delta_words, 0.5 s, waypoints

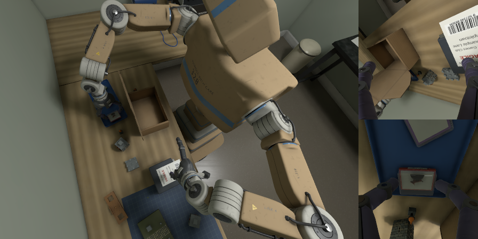R -267 798 330, 10 98 -15, 83 0 56, 54, tips 0 -38 146, 0 33 147. L 47 655 91, -25 80 55, -13 53 -84, 126, tips 0 75 146, 0 -74 147. Base. Camera 828, 9 93 36, 100 -10 0

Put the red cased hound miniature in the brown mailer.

R up 16 tipaway 0 close 16t500511498i500483496 L right 0 tipaway 0 B500499500
